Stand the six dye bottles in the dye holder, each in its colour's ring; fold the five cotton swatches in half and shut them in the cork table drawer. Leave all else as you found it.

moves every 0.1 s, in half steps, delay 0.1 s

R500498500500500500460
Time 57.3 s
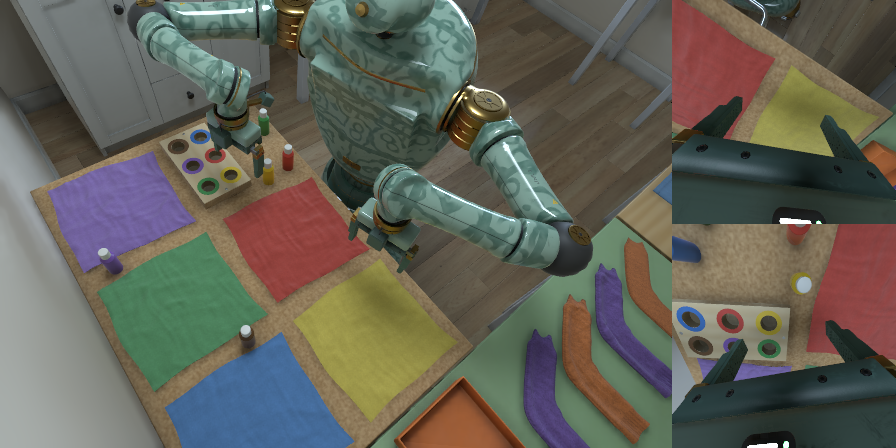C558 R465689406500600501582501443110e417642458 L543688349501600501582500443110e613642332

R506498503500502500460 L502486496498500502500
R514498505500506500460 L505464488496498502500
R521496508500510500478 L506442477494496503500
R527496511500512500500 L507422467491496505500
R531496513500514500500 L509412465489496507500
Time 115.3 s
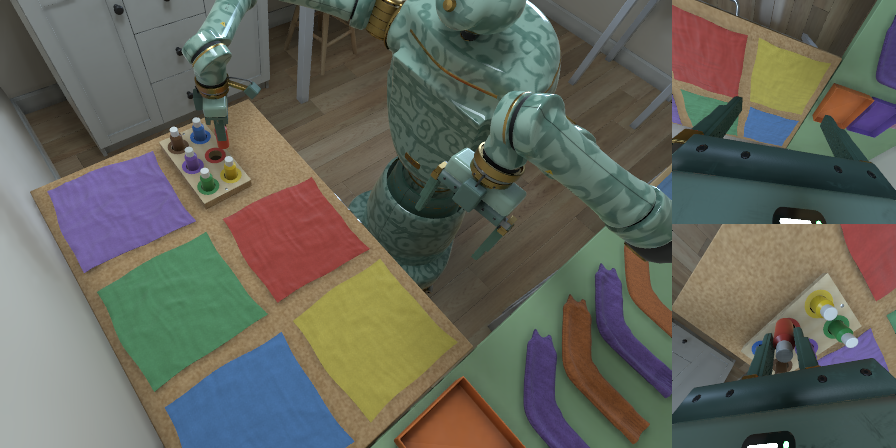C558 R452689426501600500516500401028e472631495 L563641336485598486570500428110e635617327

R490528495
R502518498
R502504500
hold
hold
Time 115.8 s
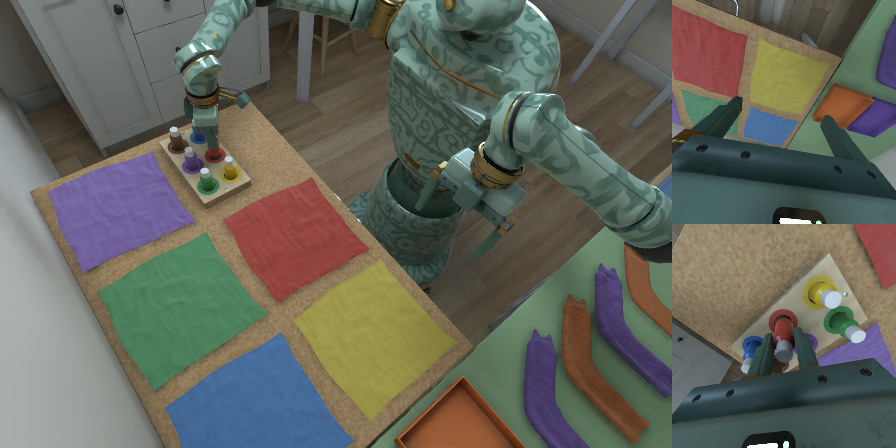C558 R448694425500600500516500401028e472634492 L563641336485598486570500428110e635617327

R502502502
R502506502
R502516502
R500524502
R500526500
R500522500
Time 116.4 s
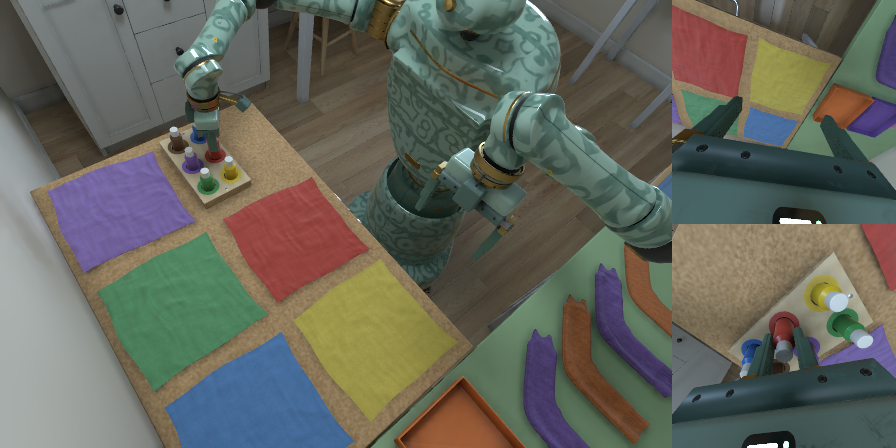C558 R448699425500600500516500401028e471636492 L563641336485598486570500428110e635617327

R502512500
hold
hold
R502498502500500500518
hold
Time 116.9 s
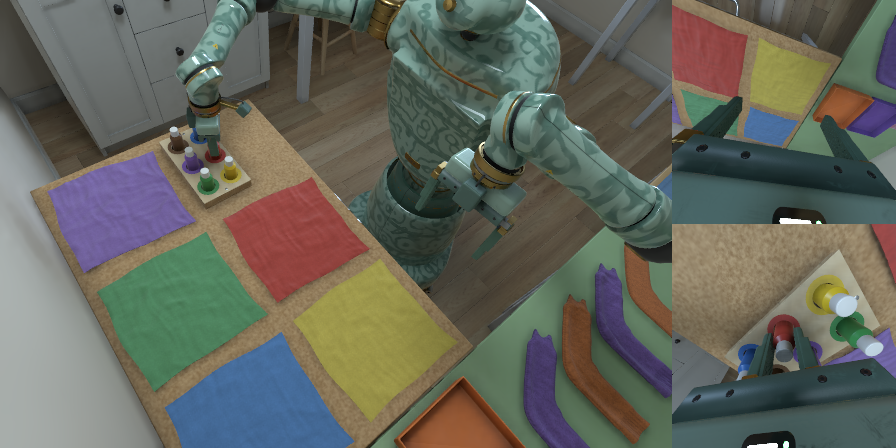C558 R448701425500600500516500401028e471637492 L563641336485598486570500428110e635617327

R500498500
hold
hold
hold
hold
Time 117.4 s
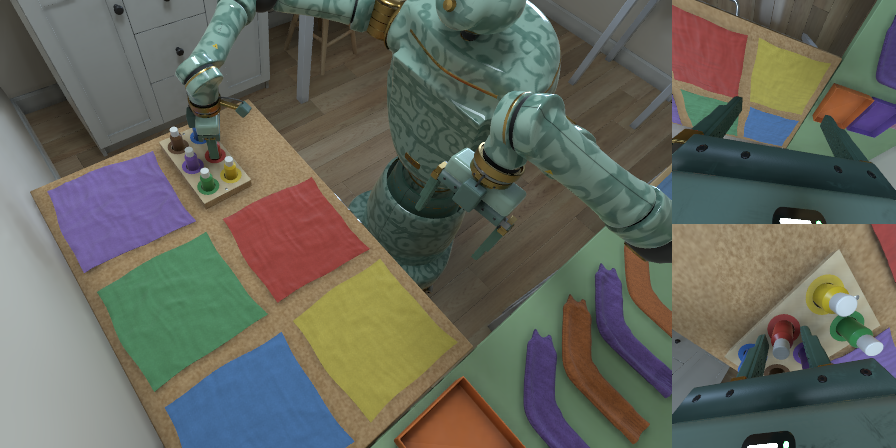C558 R448701425500600500516500401046e471637492 L563641336485598486570500428110e635617327

R502478502
R502452502
R502428500
R504416498500502500500
R519428494500506500500
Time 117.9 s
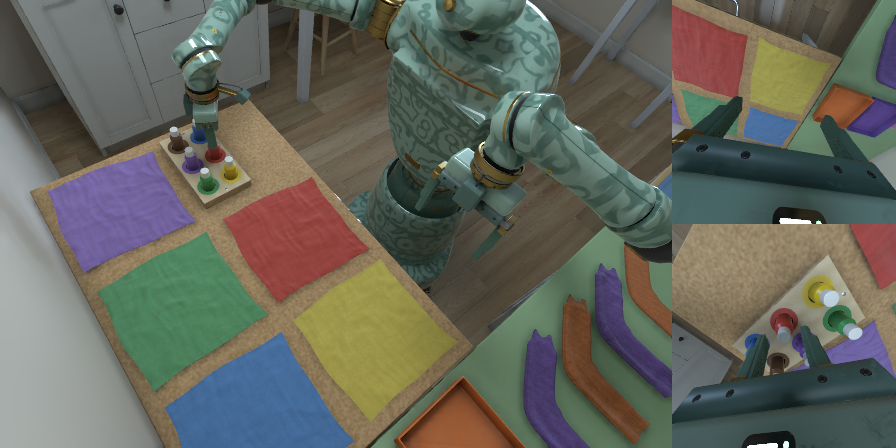C558 R448689425500600500516500401046e472633493 L563641336485598486570500428110e635617327

R537450490500514500500
R550476485500522500500
R554494483500530500500
R560504482500532500500
R564504480500532498500
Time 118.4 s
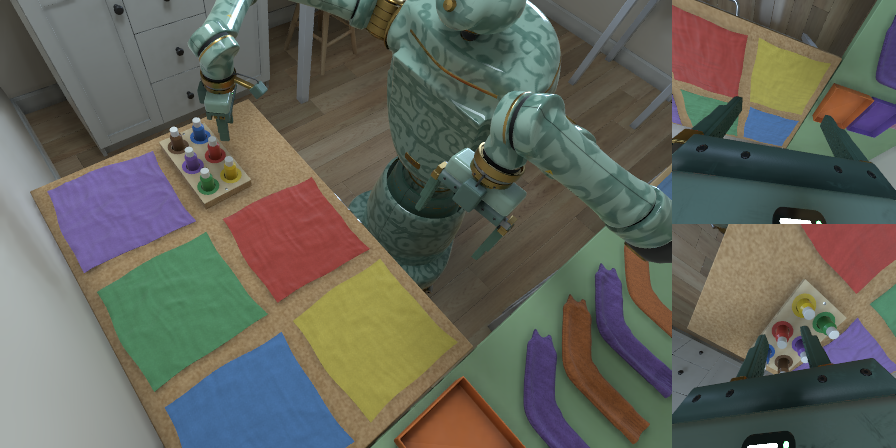C558 R459681421500600500496500400046e473627492 L563641336485598486570500428110e635617327

R568504479500534498500
R570506479500534498500
R570506479500534500500
R568504479500532500500
R562504482500530498500
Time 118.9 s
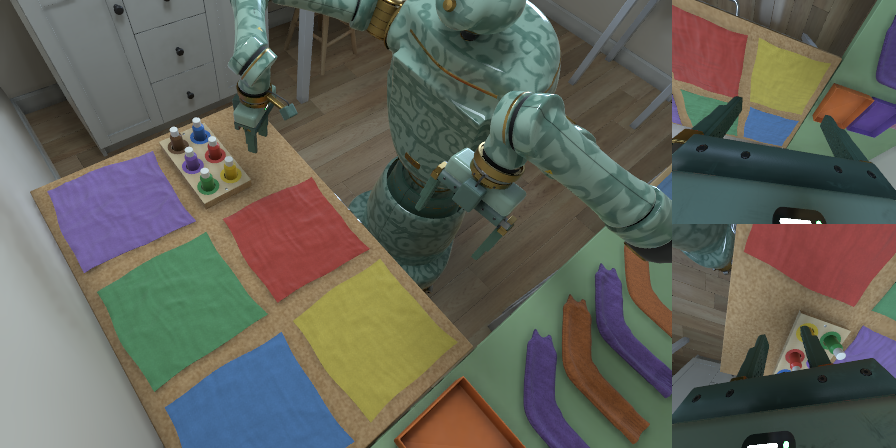C558 R480683414499600501463500407046e473629486 L563641336485598486570500428110e635617327

R554504485498526498500
R541504488498520500500
R531502491500514500500
R517500496
hold
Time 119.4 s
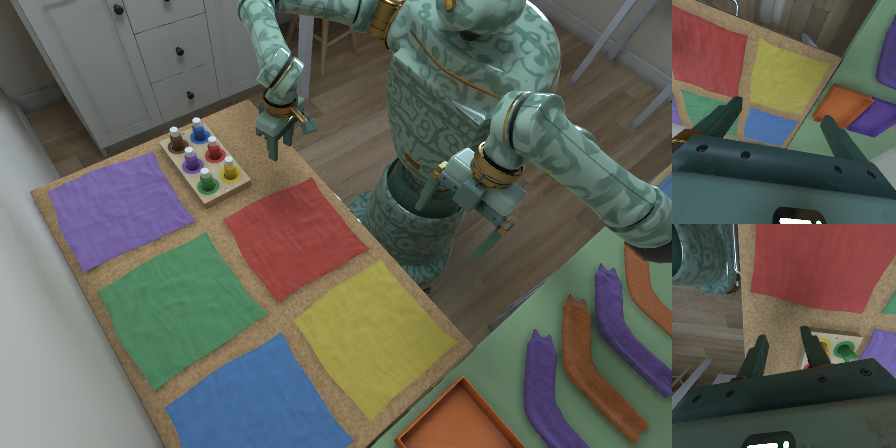C558 R490683411500600500448500415046e473630481 L563641336485598486570500428110e635617327

hold
B499500500
B491500499
B476501498
B462502497
B452503496
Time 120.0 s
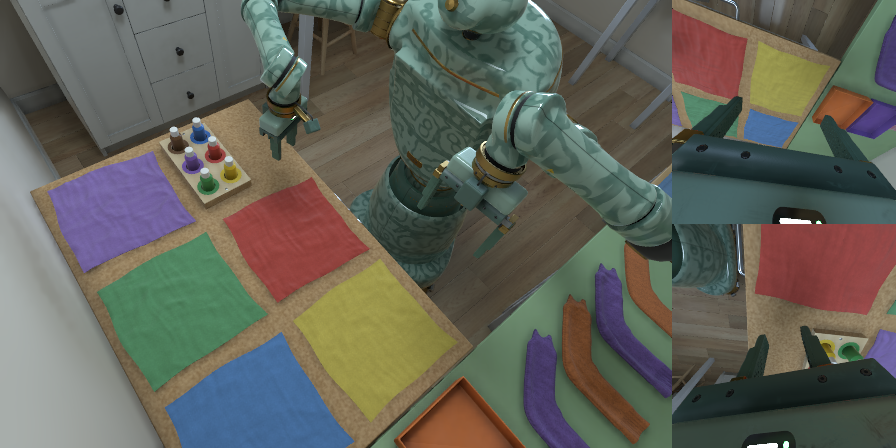C558 R492684414500600501448501415046e477630484 L565641339485598486569500428110e639617330

B450503496
B455503497
B467502497
B482501498
hold
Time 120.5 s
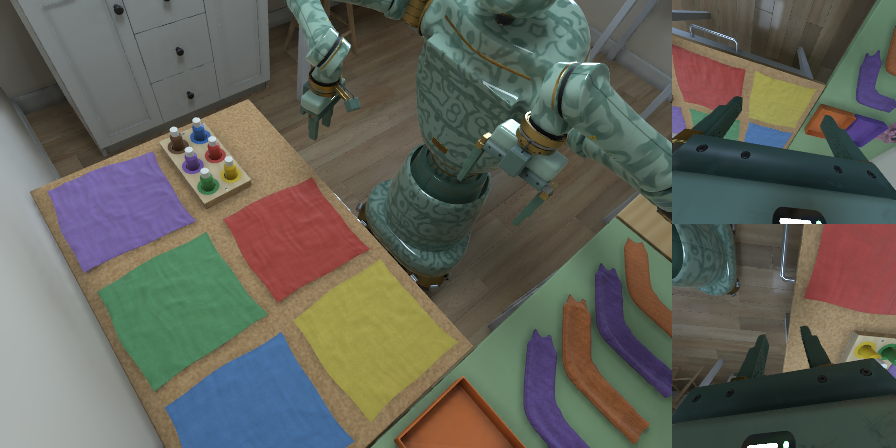C558 R513683430500600500447500415046e497630500 L585640354485598486568500427110e656617344

hold
hold
hold
hold
hold
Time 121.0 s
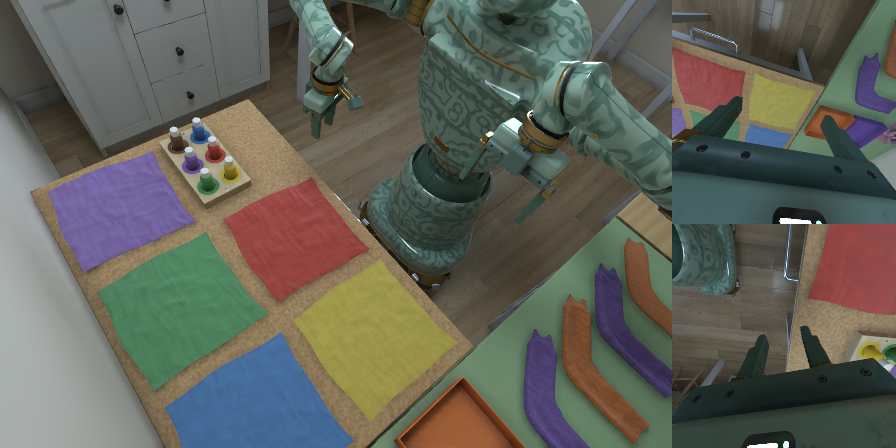C558 R513683431500600500447500415046e498630501 L585641355485598486568500427110e657617344

R502502498500500500496
R517508492496506504500
R534518481491510509496
R549530471487516513500
R562540464483520514496
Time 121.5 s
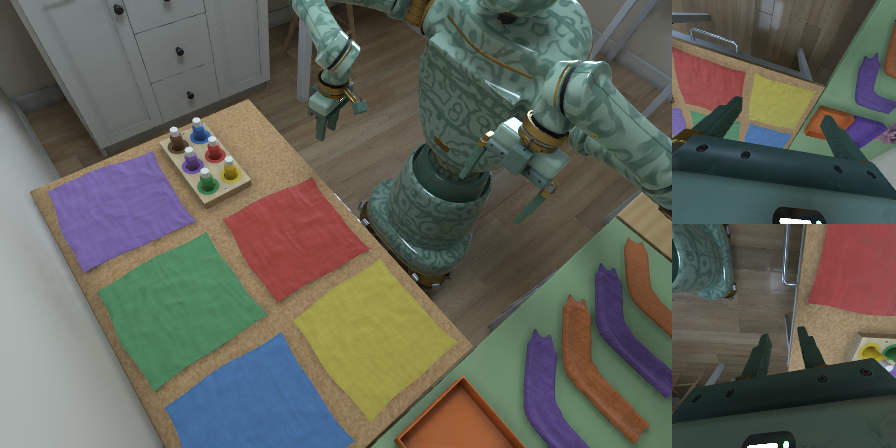C558 R516686429496600497443496418038e498632499 L585641355485598486568500427110e657617345

R568542462480520516500
R566540462480520516496
R562538464481522514500
R560538466481522514500
R547542468485518513500
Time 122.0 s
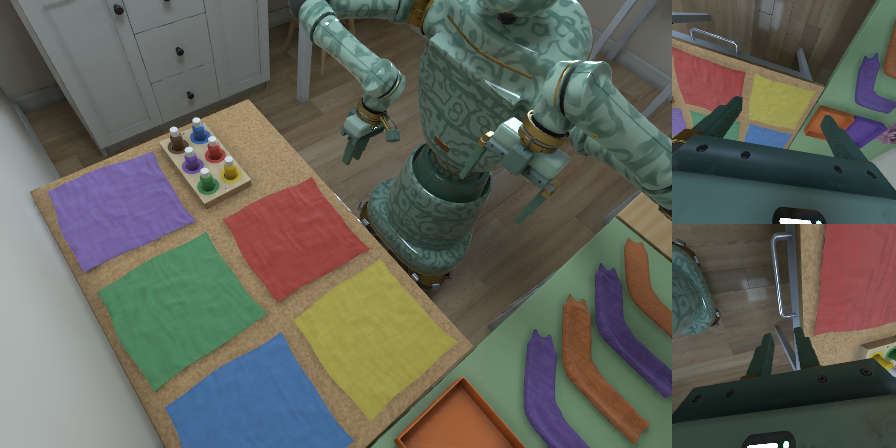C558 R533697418480596483431473433030e501639485 L585641355485598486568500427110e657617344

R531548473489512509500
R508556477e515526471
R492562481498502502500e507524487
R487550489
R491534493
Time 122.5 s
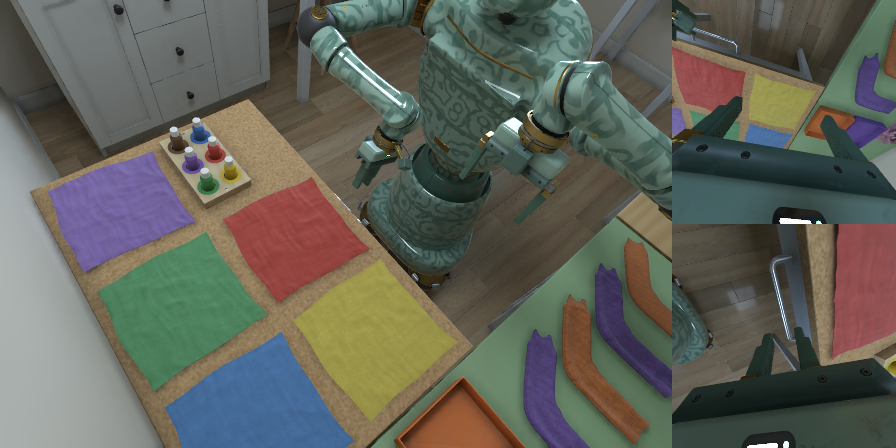C558 R539713410470593477427463443030e506647473 L585641355485598486568500427110e657617345

R494516497
hold
hold
hold
R496514496
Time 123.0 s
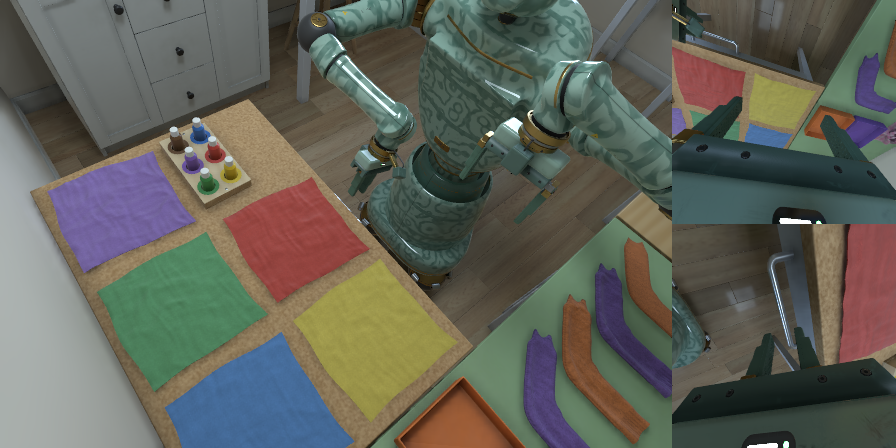C558 R538716410470593477427463442030e506649473 L585641355485598486568500427110e657617344

R493530491e502510496
R489546487500498500500e505510492
R485554485
R487552485
R489546487
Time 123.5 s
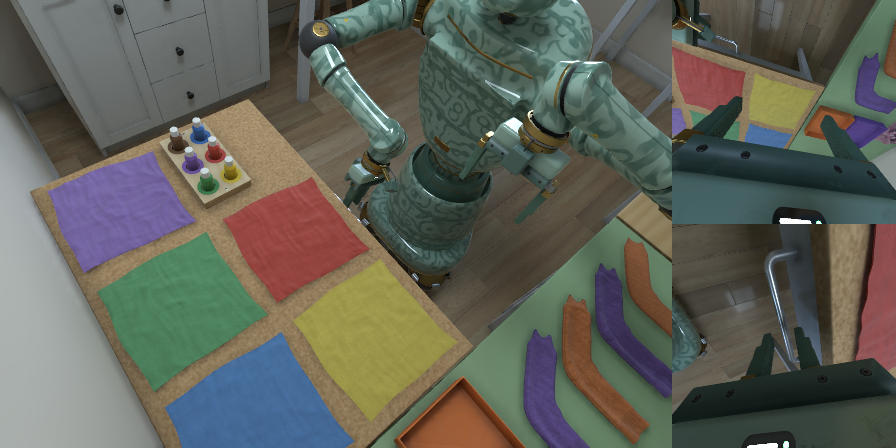C558 R535727406471593477428463442030e507652472 L585641355485598486568500427110e657617344

R491536491
R493524493
R498512496498498500500
R500504500
R500500502500500500500
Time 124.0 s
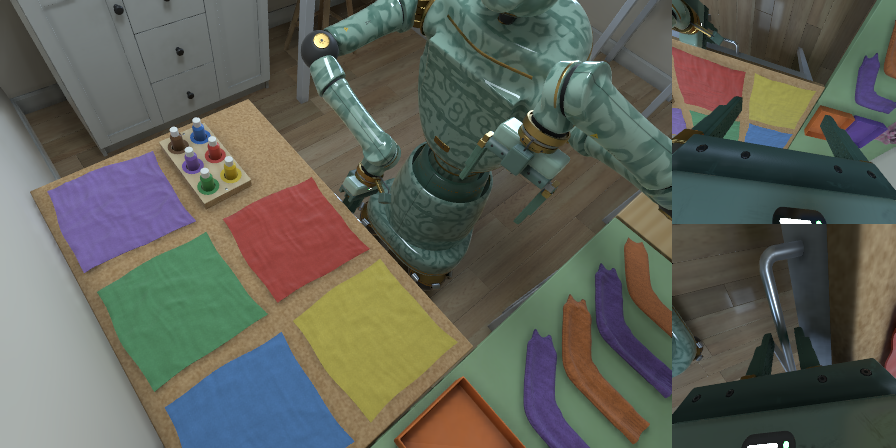C558 R533735404471593476428463441030e509658471 L585641355485598486568500427110e657617345

hold
R502498500500500500492
R502498500
R500498500500500500492
hold
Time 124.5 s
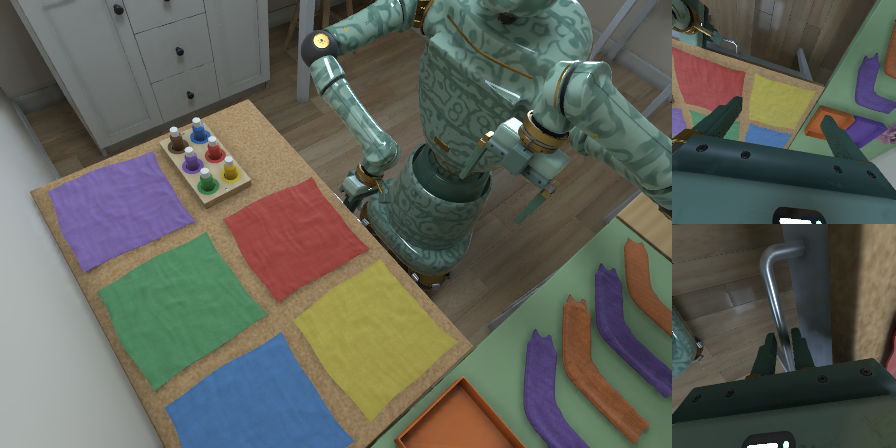C558 R533735404471593476428462442015e509658471 L585641355485598486568500427110e657617344

R502500502500500500494
hold
R504500504500500500496
hold
R504500504500500500495
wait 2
R515500512e500490496
R528500523e503480490
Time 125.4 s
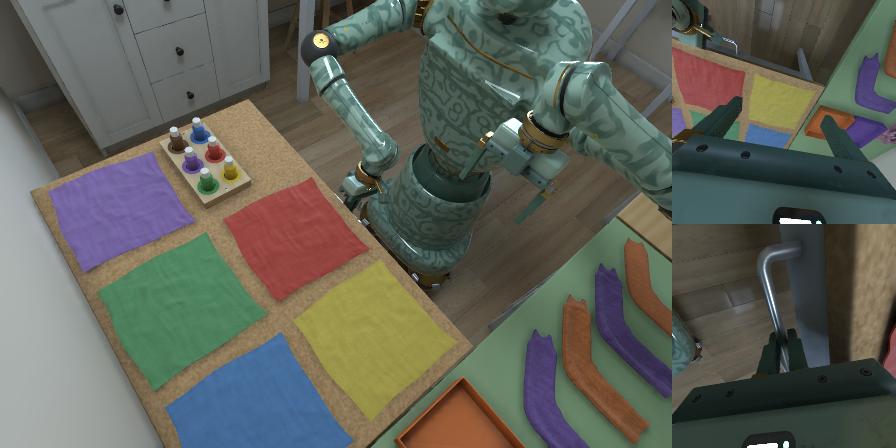C558 R533735404471593476428462441012e509658471 L585641355485598486568500427110e657617344

R547500537e503486492
R558500546e503496494
R560500548
R559500550504500496500
R561502550511500489500
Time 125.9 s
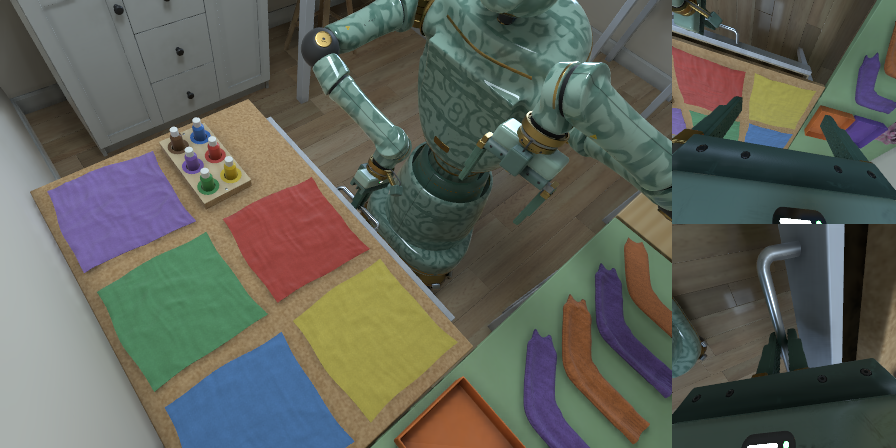C558 R541734411470592475429461442012e509655469 L585641354485598486568500427110e657617344

R563502552516500481500
R563502552516500479500
R563502552514500481500
R563504552514500483500
R563504554516500481500
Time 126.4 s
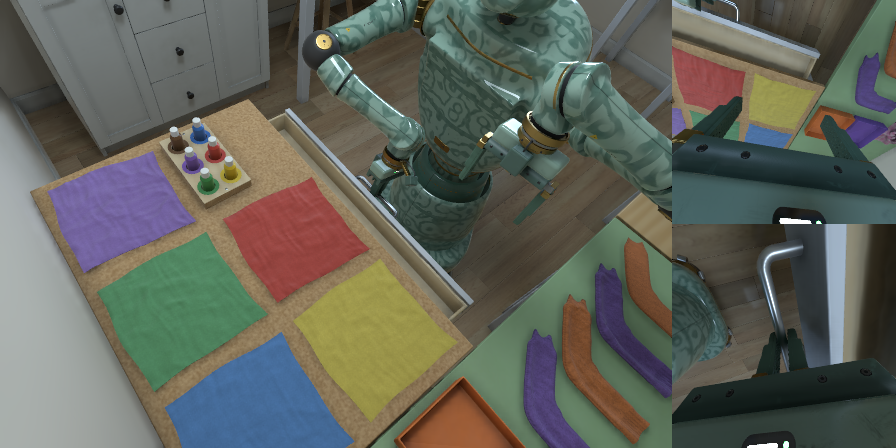C558 R555734422480597484425475439012e510657469 L585641354485598486568500427110e657617344

R561504552516500481500
R561504552514500483500
R557504550514500483500
R552504545513500485500
R540504538511500487500
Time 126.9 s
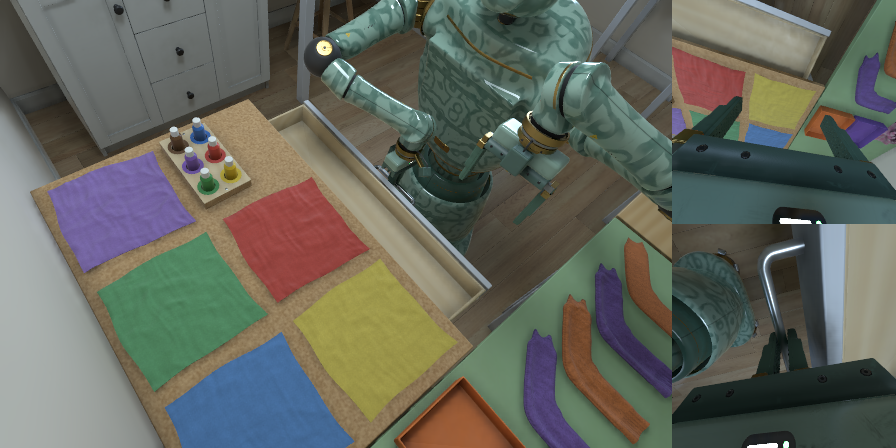C558 R569734433493600494423491437012e511661469 L585641355485598486568500427110e657617344

R531504531509500491500
R522504522
hold
R511504513504500496500
hold
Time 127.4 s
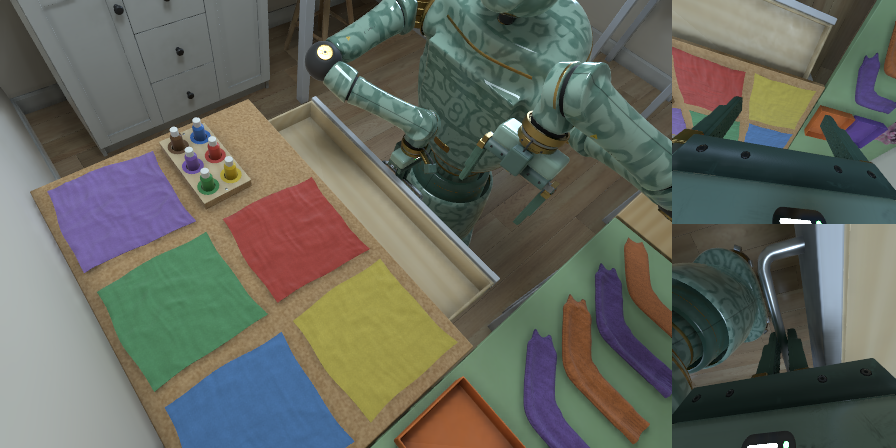C558 R574734437498600498423498437012e512663468 L585641355485598486568500427110e657617344

R511504513505500494500
R522504522509500489500
R535504534514500483500
R540504538518500480500
R539504536518500480500
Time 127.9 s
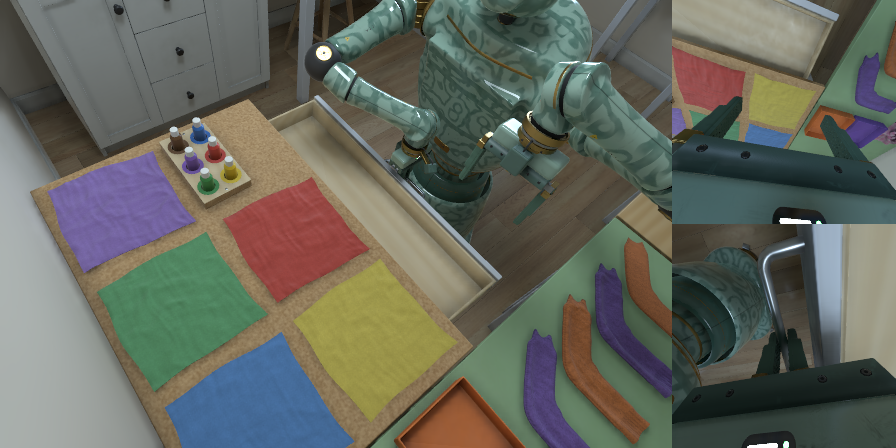C558 R577734439504600503423505437012e512665470 L585641354485598486568500427110e657617344

R528504527511500487500
R516504518
hold
hold
R509504513504500496520
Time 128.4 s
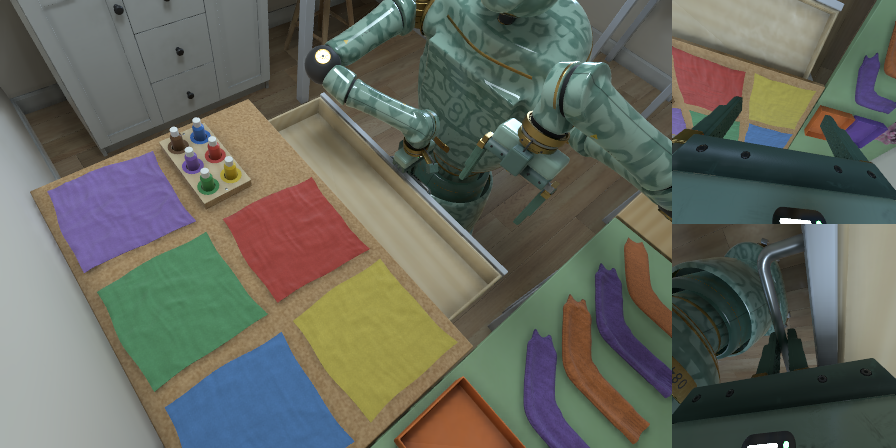C558 R581734442512599509423515438012e512668471 L585641354485598486568500427110e657617344

hold
hold
hold
hold
hold
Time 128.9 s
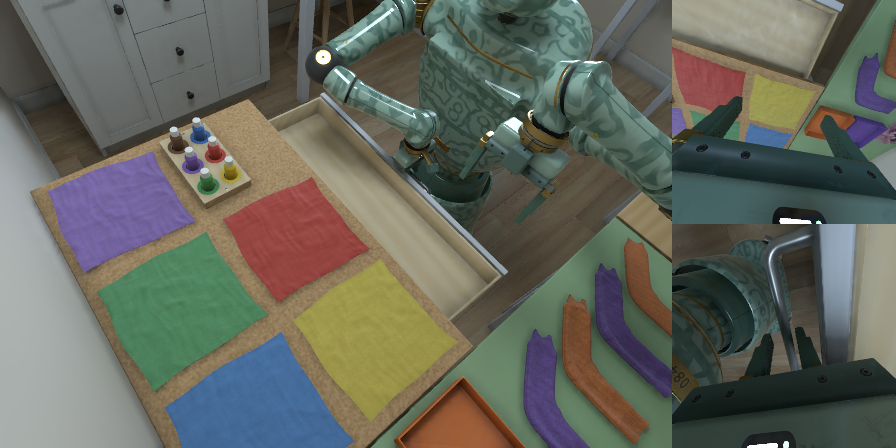C558 R582735444514598511424518438032e512669472 L585641355485598486568500427110e657617345

R496478498 L490506499502492500460
R491454493 L474514497504484498460
R485434490 L460522494506476499460
R475422486 L454528494508468499468
R460422480494500503500 L450530493508466499500
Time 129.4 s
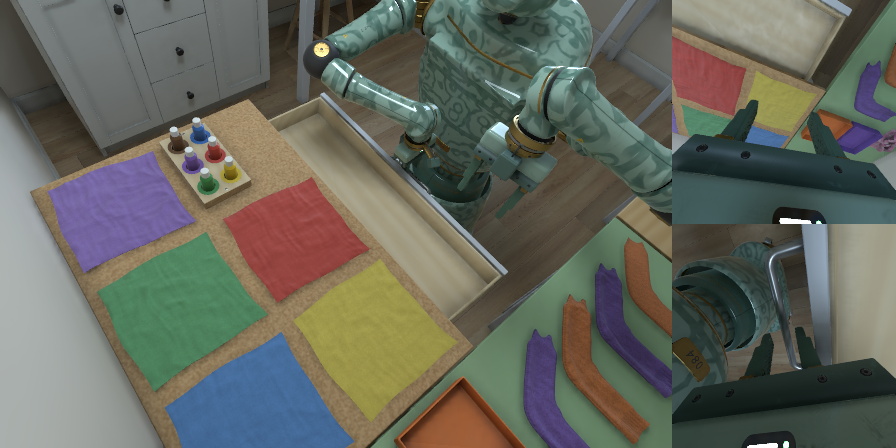C558 R580726442514598511424518438032e510663471 L580644354487598487576502435068e652617344

R444432478489502505500 L448530493508466499500
R432442477487502505500 L450530495508466499500
R426448475487500507500 L450530495508466499500
R424452473487500507500 L450530493508468501500
R424454473487502507500 L450530493508468501500
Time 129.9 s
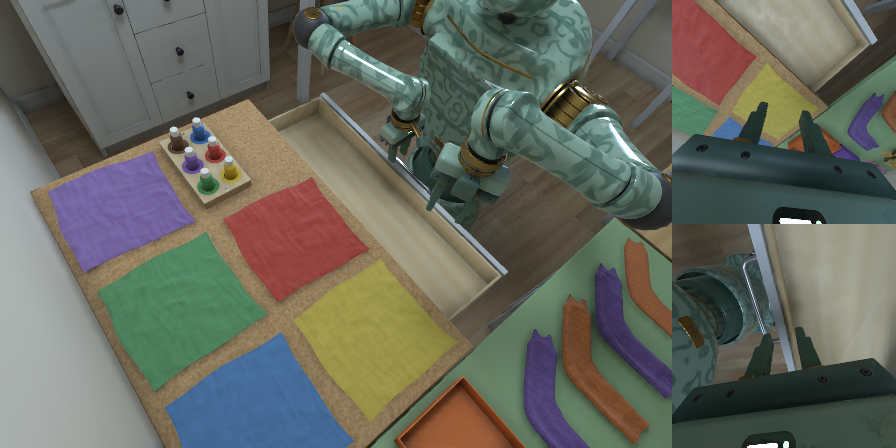C558 R564708436510600502423509437032e503648480 L566652352493599492593504464045e638620344

R423460468489504505500 L450530493508468499500
R421468462492502503500 L448530493508466499500
R420478456494502501500 L448530493508466499500
R422484454496502500500 L450530493508466499500
R422486456496502500500 L450530495508466501500
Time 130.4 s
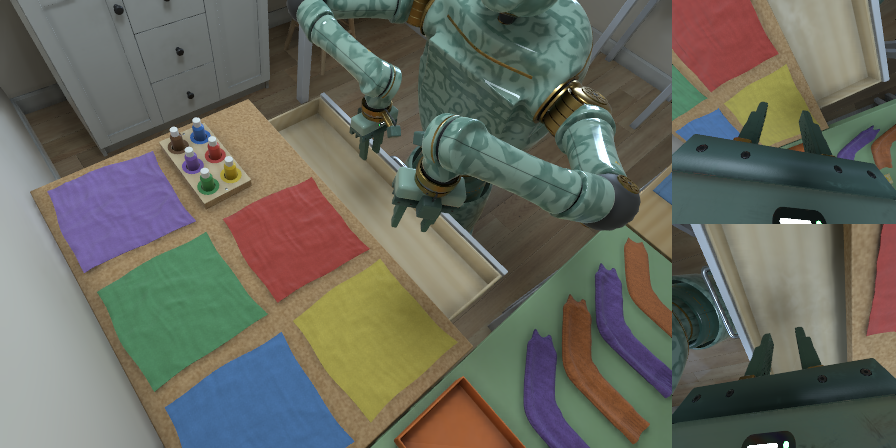C558 R542698426507600493421501438032e499640490 L552661350496600498600504495045e624625346

R422486456496502500500 L448528495508468501500
R422486454496502498500 L450528493508468499500
R422486454496502498500 L454528496508468499500
R422486454496504500500 L456528498508468501500
R424486456496504500500 L458532500506470501500
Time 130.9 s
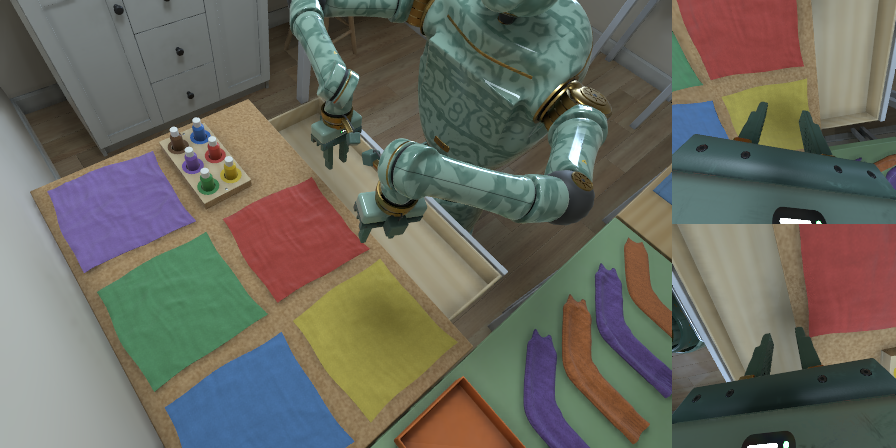C558 R520695414509599490420501440032e499638489 L538670348497600506596501528045e610630351

R422486454496502500500 L451550503506476501500
R424490454496502500500 L447568511506482503500e453550528
R426504455 L446576515506484505500
R432518455498502500500 L450578515505484507500
R444532458 L454572516506486505500
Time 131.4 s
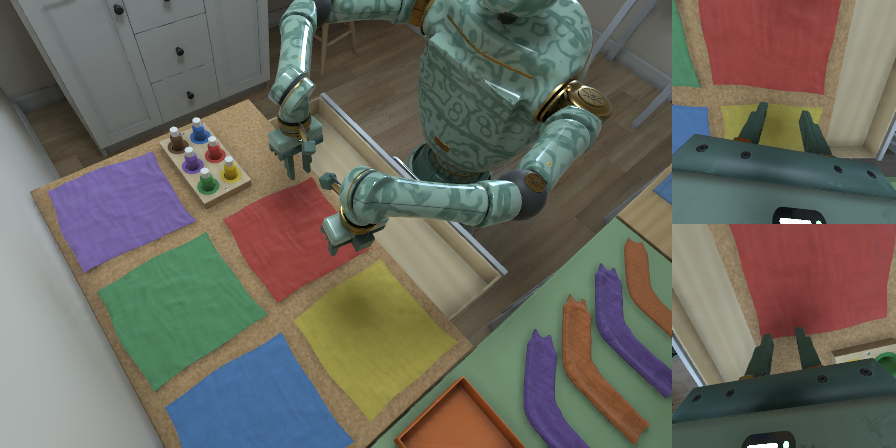C558 R499692401510599487419501442032e503637480 L524685350495599511588499548045e598641358

R455542465 L458564514504488504500
R468538475 L469548513502490504500
R480526482 L479532508502492502500
R491514489 L489516505
hold
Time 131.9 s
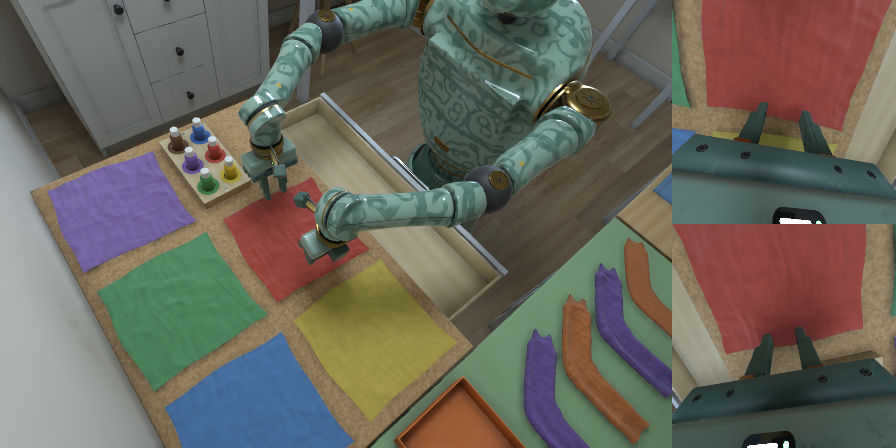C558 R487701392511598486419501442032e511643466 L515701353491599514582499558045e589649367

L500498500
L502498500500500502500
hold
hold
R502516502500500500513 L500516500
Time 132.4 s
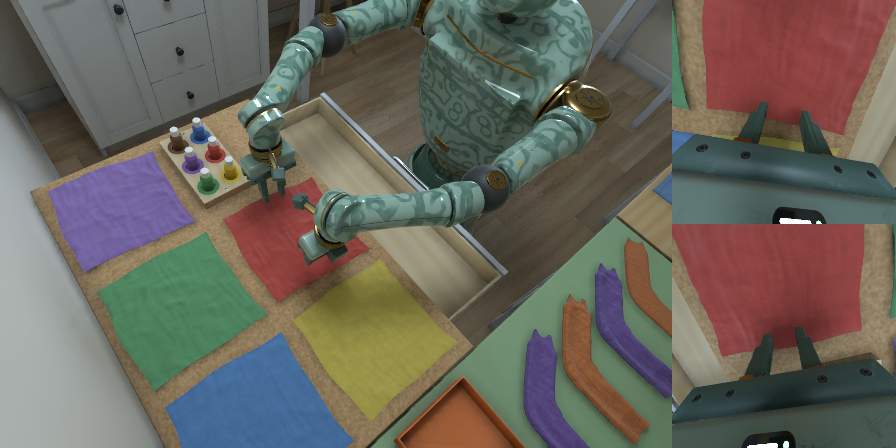C558 R486702392510598486418500442032e511644465 L514702353490598514581500558045e589649367

R502534502 L500534500
R502542500 L500540502
R504536500500502500500 L502534500500502500500
R504526502 L502526500
R502520502 L500518502
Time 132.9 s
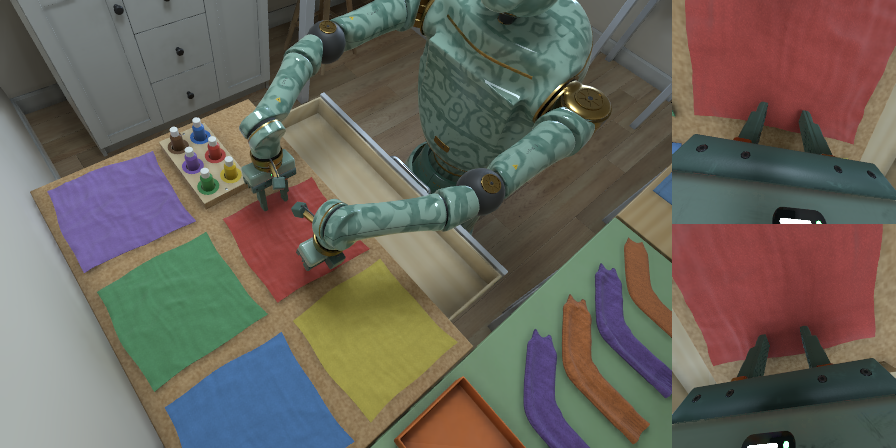C558 R487710392510598486418500443045e512648465 L514710353490598515582500557045e588653368

R500512502 L500512502
R500508500 L502508502
hold
L500502500
hold
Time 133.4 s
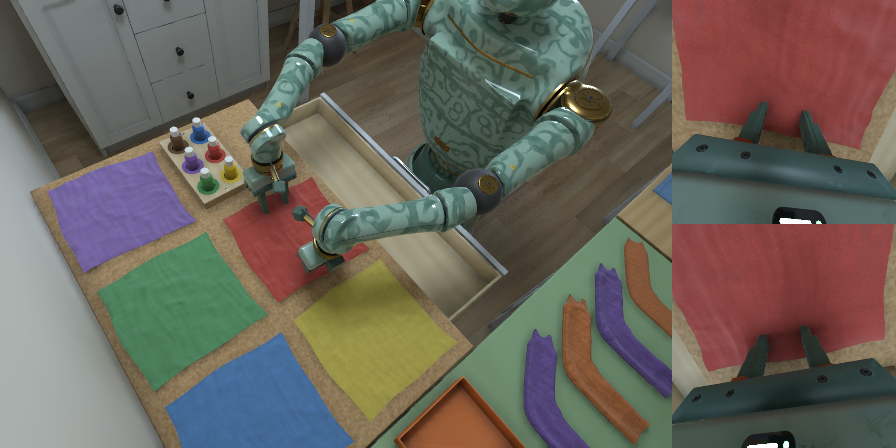C558 R487713392510598486418500443045e512650465 L514713353490598514582500557045e588655369

hold
R500506500500500500497 L500504500500500500497
hold
R502506500500500500497
L500504500500500500497
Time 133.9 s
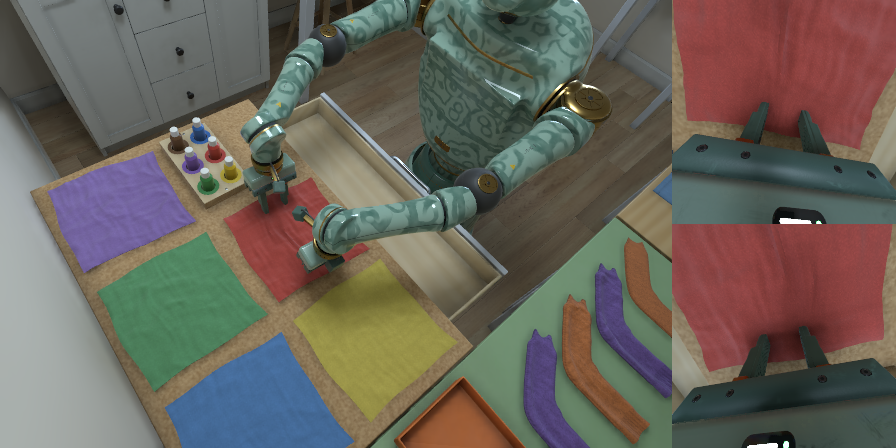C558 R487713392510598486418500443042e512650464 L514713353490598515582500557043e588655369

R500506500500500500497
L500504500500500500497
R500506500500500500497
L500504500500500500497
R500506500500500500497
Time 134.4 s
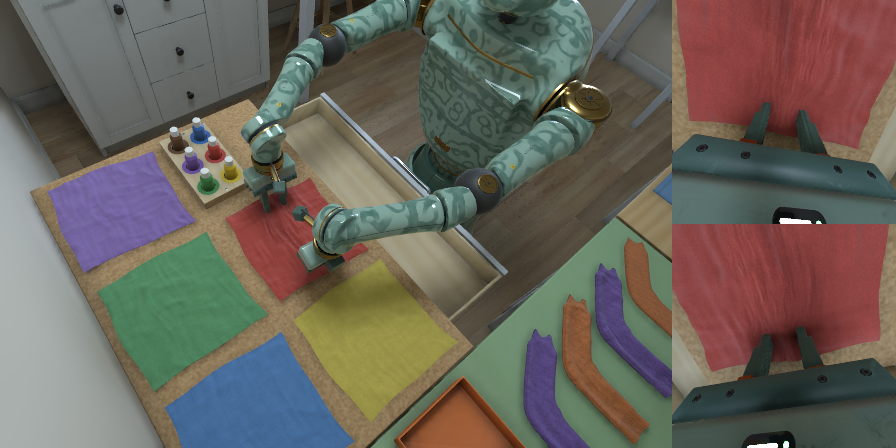C558 R487713392510598486418500443035e512650465 L514713353490598514582500557037e588655369

L500504500500500500497
R500506500500500502497
L500504498500500500497
R500506500500500500497
L500504500500500500497
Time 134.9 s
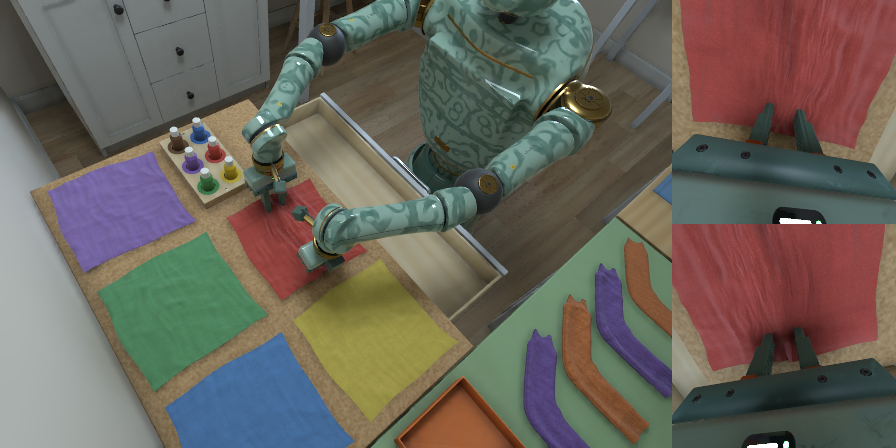C558 R487713392510598486418500443029e512650465 L514713353490598514582500557030e588655369

R498506500500500500497
L500504500500500500497
R500506500500500500497
L500504500500498498497
R500506500500500500497
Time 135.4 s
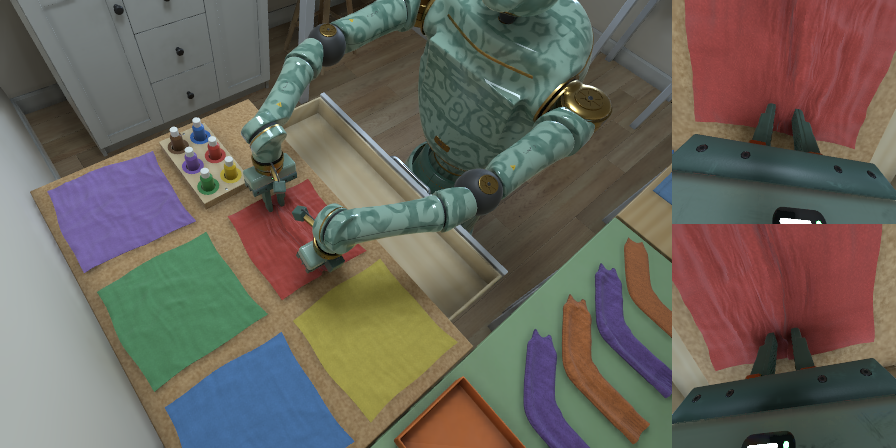C558 R487713392510598486418500443022e512650465 L514713353490598514582500557025e588655369

L500504500500500500497
R500506500500500500497
L502504500500500500497
R498506502500500500497
L500504498500500500497
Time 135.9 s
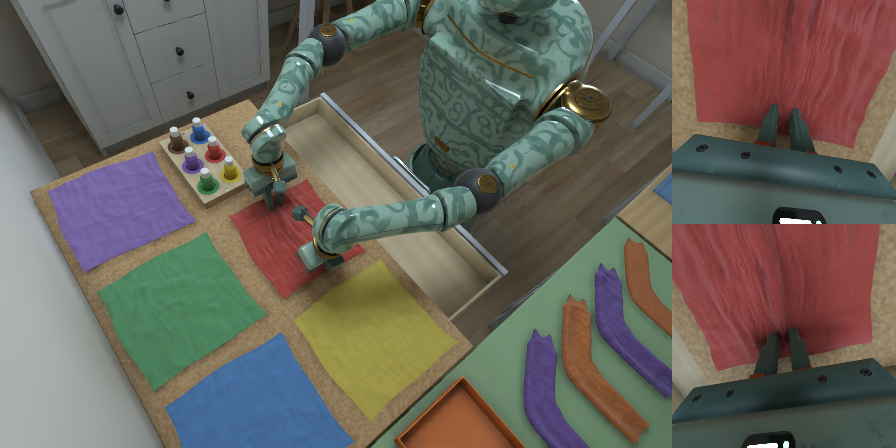C558 R487713392510598486418500443017e512650465 L514713353490598514582500557017e588655369

R498506502500500500497
L500504500500500500497
R498506500500500502497 L500504500500500500496
L500504500500500500497
R500506502500500500497
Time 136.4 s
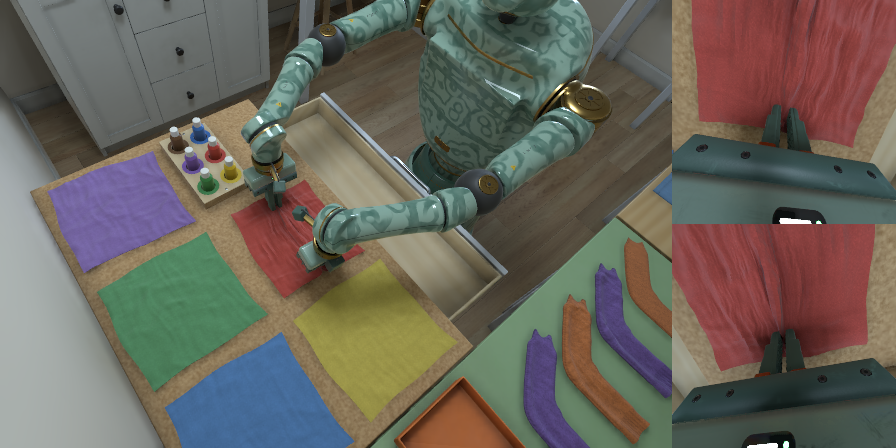C558 R487713392510598485418500443007e512650465 L514713353490598514582500557011e588655369

L502504500500500498497
hold
R500506502502500500500 L502504500500500500497
R500506502502500500497
hold
